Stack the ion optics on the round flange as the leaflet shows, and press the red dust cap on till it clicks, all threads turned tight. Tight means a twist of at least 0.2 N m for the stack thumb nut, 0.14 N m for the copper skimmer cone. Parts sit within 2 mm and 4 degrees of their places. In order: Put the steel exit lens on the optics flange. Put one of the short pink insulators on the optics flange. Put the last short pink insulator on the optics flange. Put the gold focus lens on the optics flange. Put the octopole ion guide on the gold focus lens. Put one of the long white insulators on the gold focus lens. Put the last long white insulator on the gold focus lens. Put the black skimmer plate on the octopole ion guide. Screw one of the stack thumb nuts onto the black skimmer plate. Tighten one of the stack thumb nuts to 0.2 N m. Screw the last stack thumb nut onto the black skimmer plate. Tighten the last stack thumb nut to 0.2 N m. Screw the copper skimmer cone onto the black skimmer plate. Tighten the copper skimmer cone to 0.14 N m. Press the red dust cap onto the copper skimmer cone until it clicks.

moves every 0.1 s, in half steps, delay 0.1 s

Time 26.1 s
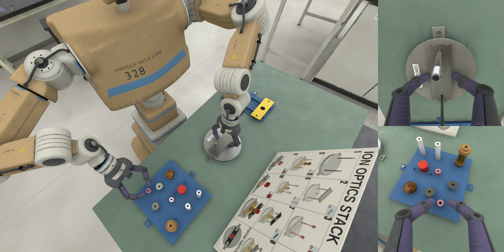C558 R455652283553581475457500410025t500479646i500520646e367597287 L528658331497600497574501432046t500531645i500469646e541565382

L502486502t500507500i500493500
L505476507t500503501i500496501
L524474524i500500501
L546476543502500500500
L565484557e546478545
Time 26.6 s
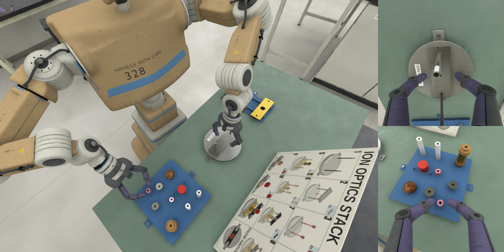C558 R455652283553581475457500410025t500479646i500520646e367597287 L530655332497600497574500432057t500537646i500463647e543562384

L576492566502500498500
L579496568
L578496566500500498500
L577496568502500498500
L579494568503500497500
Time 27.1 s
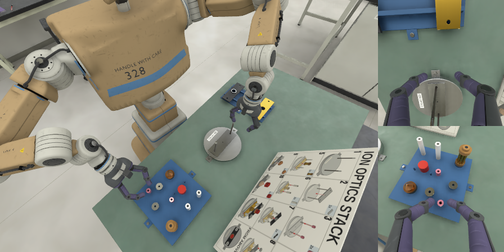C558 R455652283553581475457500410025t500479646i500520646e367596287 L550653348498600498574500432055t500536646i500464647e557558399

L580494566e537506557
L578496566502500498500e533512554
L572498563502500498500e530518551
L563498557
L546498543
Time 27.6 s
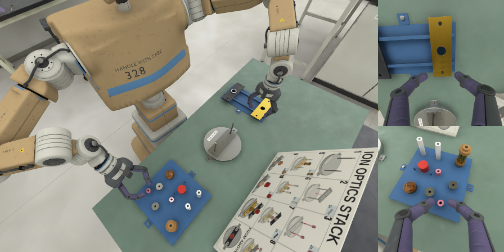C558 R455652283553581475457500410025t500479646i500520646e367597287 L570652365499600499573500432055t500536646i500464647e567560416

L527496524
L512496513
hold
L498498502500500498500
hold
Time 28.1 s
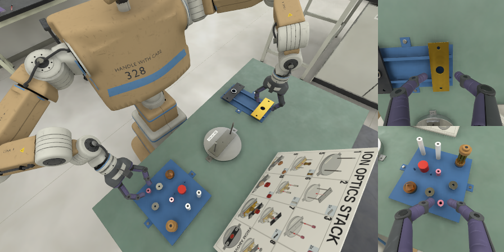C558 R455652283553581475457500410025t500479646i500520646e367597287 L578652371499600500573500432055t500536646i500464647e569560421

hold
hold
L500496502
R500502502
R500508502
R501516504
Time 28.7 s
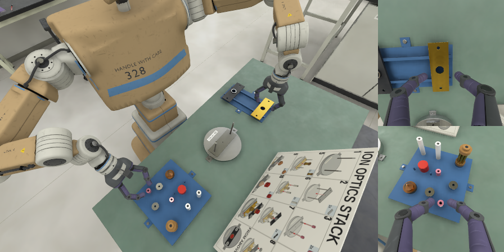C558 R455652283553581475457500410025t500479646i500520646e367597287 L578652371500600500573500432055t500536646i500464647e569560421

R501524504
R502524502t500505500i500495500
R500518502
R498510502t500505500i500495500
Rt500505500i500495500
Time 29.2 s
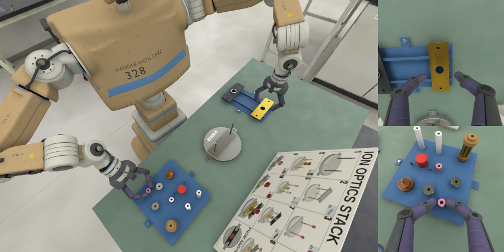C558 R455658283553581475457500410017t500483646i500517647e366600288 L578652371500600500573500432055t500536646i500464647e569560421

Rt500505500i500495500
Rt500501500i500499500
R500498502t500504498i500492497
R500492502t500509496i500484493
R502480502t500513494i500480491
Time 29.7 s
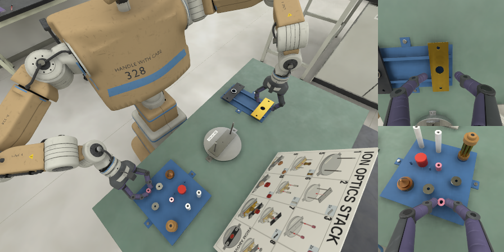C558 R455659283553581475457500410011t500486646i500514647e366600288 L578652371500600500573500432055t500536646i500464647e569560421

R512468511500496500500i500482491
R529460527500490500500t500513495i500481492e545484481
R548458543500486502500e572472471
R566462555500484502500e595460467
R573470561502484502500e604452473
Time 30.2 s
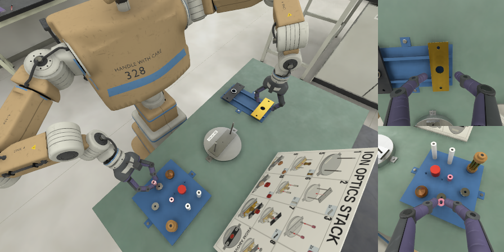C558 R463650290554581479464500407010t500487646i500513646e375596284 L578652371500600500573500432055t500536646i500464647e569560421

R576472564502482502500e610444485
R576474564500484502500e606440492
R578474564500484500500e603440504
R577476562500486500500e597452513
R576478564500486500500
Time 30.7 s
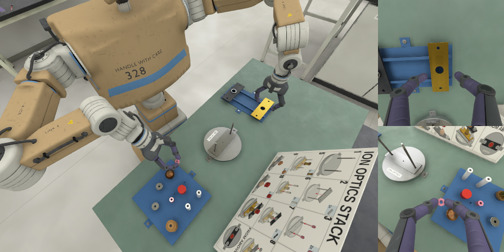C558 R484644307556582487478500402010t500487646i500513646e403581281 L578652371500600500573500432055t500536646i500464647e569560421

R576476564500486498500
R577478562502484498500
R579476560500484498500
R579476560500484498500
R579476560500484498500
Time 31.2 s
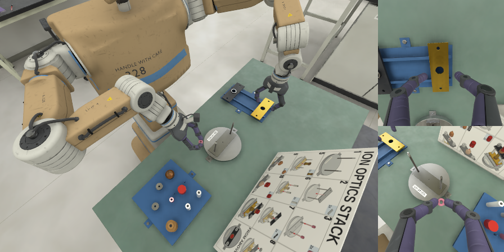C558 R506639323557582495491500400010t500487646i500513646e426576288 L578652371500600500573500432055t500536646i500464647e569560421

R579476558500484498500
R574476553501486496500
R567476547501490496500
R556478537498494498500
R536484524498496498500
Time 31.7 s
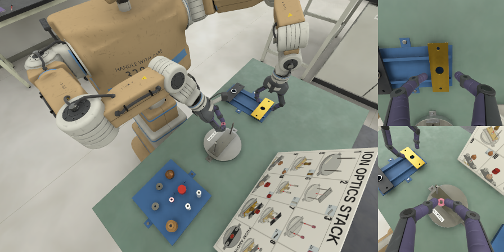C558 R526633337558582502504500400010t500487646i500513646e444573301 L578652371500600500573500432055t500536646i500464647e569560421

R518490512
hold
hold
hold
hold
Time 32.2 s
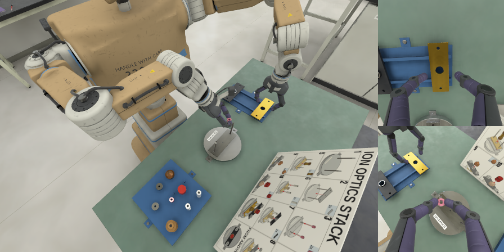C558 R530632339558581503505500400010t500487646i500513646e447572305 L578652371500600500573500432055t500536646i500464647e569560421

hold
hold
R494498499
hold
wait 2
R508498502
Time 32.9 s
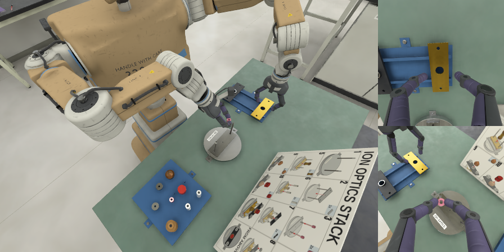C558 R530632339558581503505500400010t500487646i500513646e447572305 L578652371500600500573500432055t500536646i500464647e569560421

R518500504
R522504505498500498500
R520506504
R510510502
R500514500
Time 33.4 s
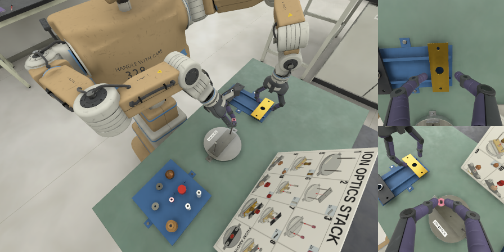C558 R535634340559581502505499400010t500487646i500513646e450573308 L578652371500600500573500432055t500536646i500464647e569560421

R496520501
R498530502
R498546500
R498558502
R496564499
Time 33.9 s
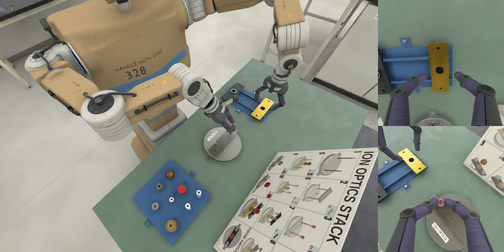C558 R535643340559581502505499400010t500487646i500513646e450578308 L578652371500600500573500432055t500536646i500464647e569560421

R496562501t500509496i500485494
R496544499t500503499i500495498
R496528501t500499500i500501500
R496512499t500497500i500503500
Rt500496500i500504500
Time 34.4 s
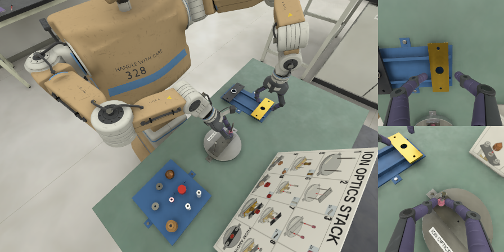C558 R535656340559581502505499400013t500485646i500515647e450586308 L578652371500600500573500432055t500536646i500464647e569560421

hold
Rt500498500
R496494501t500496500i500504500
R489486502i500503500
R478478499502504502500t500498500i500502500
R454472494505520507500
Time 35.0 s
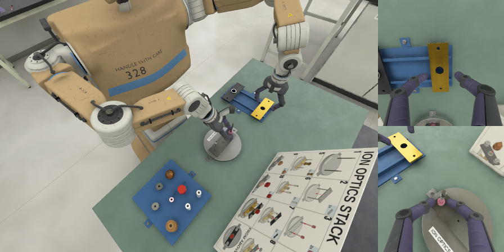C558 R535655340559581502505499400024t500479646i500520647e450586307 L578652371500600500573500432055t500536646i500464647e569560421

R431470487507536514500
R416472474511552517500e495464495
R412476461510564519500e500442500
R415482447510572521500e502426509 Le499502496
R424486434506574520500e501422515
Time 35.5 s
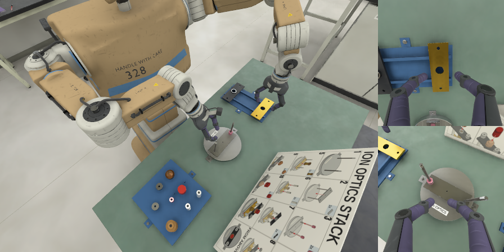C558 R517649334549587489469506405025t500479646i500521647e448578305 L578652371500600500573500432055t500536646i500464647e569560421

R433488424503574515500e499430516
R440492419499574512500e498438518
R443496412498574510500e500448520
R448498409494572507500e501456523
R450502407491570504500e505468524
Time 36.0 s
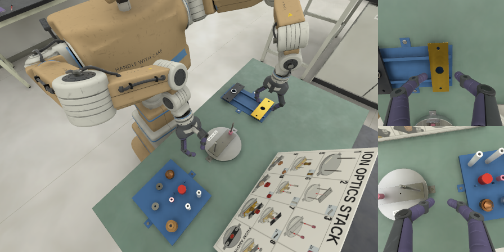C558 R500647313523592468416502445025t500479646i500521647e446560308 L578652371500600500573500432055t500536646i500464647e569560421

R452502410487566501500e508486518
R448506409484564499500e510500512
R448508411482558498500e507510504
R448510419486544497500e498514489
R448510429490528498500
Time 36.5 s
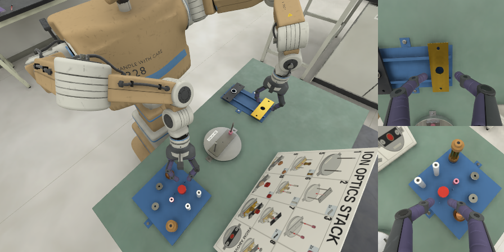C558 R487649288498587451400499502025t500479646i500521647e447556311 L578652371500600500573500432055t500536646i500464647e569560421

R459508452494514499500
R473504472
R486500487
R495498497
hold
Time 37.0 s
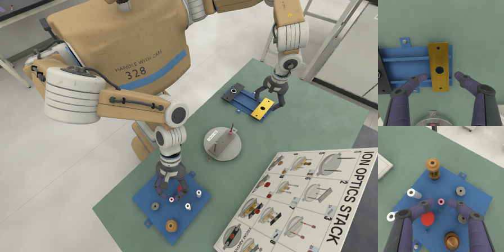C558 R478652276491585448401500517025t500479646i500521647e444558306 L578652371500600500573500432055t500536646i500464647e569560421

R498498502500502500500
hold
R498498502500500500500
R496500501
R496506499
R496512499
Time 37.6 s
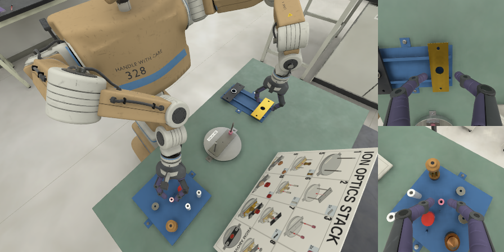C558 R478652276491585448401500517025t500479646i500521647e444558306 L578652371500600500573500432055t500536646i500464647e569560421

R498520500
R498526500t500505500i500495500
R496522499
R496514499t500505500i500494500
R496506501t500505500i500494500
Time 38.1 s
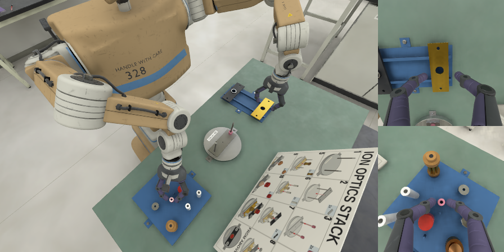C558 R478657276491585448401500517019t500482646i500518647e445562306 L578652371500600500573500432055t500536646i500464647e569560421

R498500502t500505500i500494500
Rt500502499i500496498
Rt500507497i500489495
Rt500511494i500482491
R496486499t500513494i500482491
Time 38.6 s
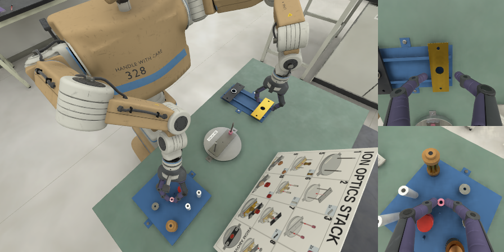C558 R478659276491585448401500517011t500485646i500514647e445563305 L578652371500600500573500432055t500536646i500464647e569560421

R499474504500498500500t500513494i500481492
R510460521504484501500i500482492
R522450540510468502500
R535446557515450505500
R542452569517436506500
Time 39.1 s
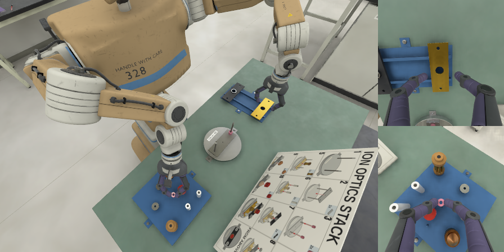C558 R481651280496587450400499505010t500487645i500513646e443556306 L578652371500600500573500432055t500536646i500464647e569560421

R549458574516422503500
R551460575513416499500
R549464574509410496500e467468493
R548468570506408493500
R551470568498408489500
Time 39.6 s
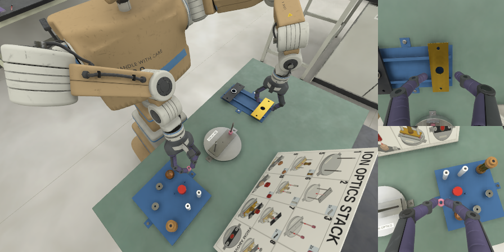C558 R495641300524591468421499439010t500487645i500513646e436545306 L578652371500600500573500432055t500536646i500464647e569560421

R551472566495412485500
R550472564493422484500
R543474556493442484500
R534478542496464489500
R519486527499486496500
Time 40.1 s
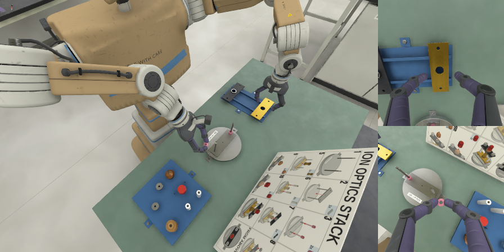C558 R509633317550586491482500402010t500487645i500513646e431543304 L578652371500600500573500432055t500536646i500464647e569560421

R507492514500496498500
hold
hold
hold
R509500498
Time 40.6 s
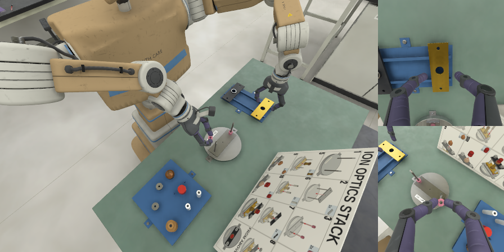C558 R512632321552585494488500401010t500487645i500513646e432543305 L578652371500600500573500432055t500536646i500464647e569560421

R519502498
R523504497
R521506496
R511510498
R502514500
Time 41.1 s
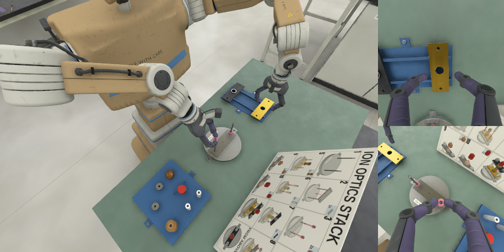C558 R517633320552585494488500401010t500487645i500513646e436546306 L578652371500600500573500432055t500536646i500464647e569560421

R498522500
R496532499
R496546501e517528498
R498560502
R498564502
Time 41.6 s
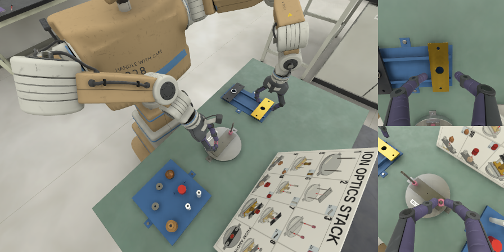C558 R517641320552585494488500401010t500487645i500513646e439550305 L578652371500600500573500432055t500536646i500464647e569560421

R496560499t500509496i500486494
R496546501t500503499i500495499
R496530501t500499500i500501500
Rt500497500i500503500
R498500500t500497500i500503500
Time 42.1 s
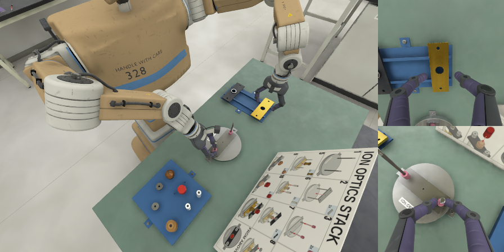C558 R517656320552585494488500401012t500485646i500514647e443560304 L578652371500600500573500432055t500536646i500464647e569560421

Ri500502500
Ri500502500
R496496501t500496500i500504500
R489488502i500504500
R482478498t500494500i500506500
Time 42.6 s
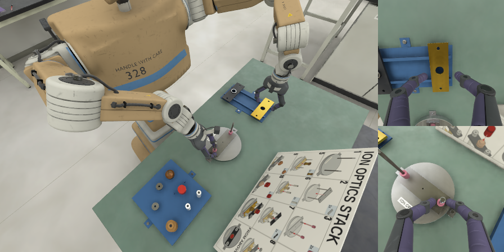C558 R517656320552585494488500401021t500480646i500519646e443561304 L578652371500600500573500432055t500536646i500464647e569560421

R463470484498508498500t500491500i500509500
R442468467497514495500
R434468445497518493500
R436472429497518493500
R440474419497518495500e422500452
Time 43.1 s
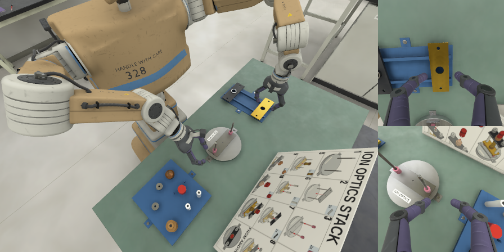C558 R505648311555583487478499402040t500471646i500528647e433554298 L578652371500600500573500432055t500536646i500464647e569560421

R444476416497518495500e420508454
R448478411497518493500e414522455
R452478410497516493500
R454482408497516493500
R455484406497516493500e422532475
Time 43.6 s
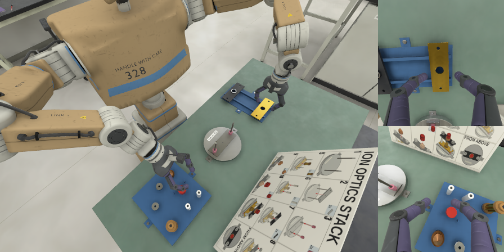C558 R492643287556579476463499407041t500471646i500528647e411556287 L578652371500600500573500432055t500536646i500464647e569560421

R457490407497516493500
R459494405497516493500
R463498414497514493500 L498498502
R467502427497510493500
R473502445
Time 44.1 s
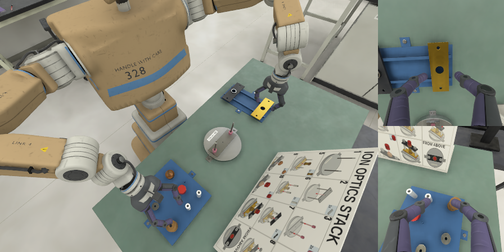C558 R481641263557575468451500413041t500471646i500528647e392563283 L578652371500600500573500432055t500536646i500464647e569560421

R483500466
R493498486500502500500
R497498497
hold
hold
hold
